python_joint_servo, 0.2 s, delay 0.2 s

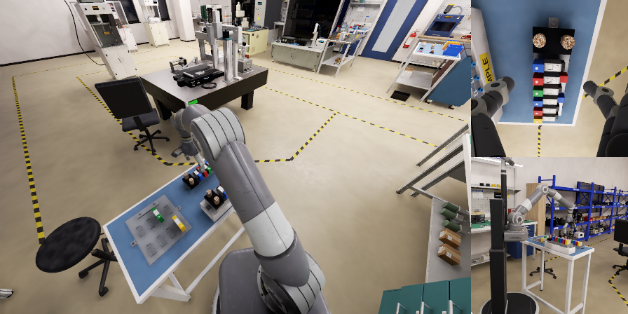R joints -32 41 -8 79 -13 70 -35, 638 290 150, 1 0 -100, 78 63 1, 109, tips 0 -67 175, 30 121 160, 0 65 178, -30 124 158. Torso joints 794. Base. Camera 20 145 809, 69 -10 -72, -14 -99 0
arm.servo_j([-0.557, 0.721, -0.143, 1.378, -0.228, 1.224, -0.619])
arm.gripper.move(0.109)
arm.move_thumb(0.000, -0.067, 0.175)
arm.move_index(0.030, 0.121, 0.160)
arm.move_middle(0.000, 0.065, 0.178)
arm.move_ring(-0.030, 0.124, 0.158)
torso.move(0.794)
base.move(0.000, 0.000, 0.000)

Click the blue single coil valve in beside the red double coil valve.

arm.servo_j([-0.558, 0.699, -0.146, 1.353, -0.254, 1.290, -0.638])
arm.gripper.move(0.110)
arm.move_thumb(0.000, -0.069, 0.175)
arm.move_index(0.030, 0.126, 0.156)
arm.move_middle(0.000, 0.066, 0.178)
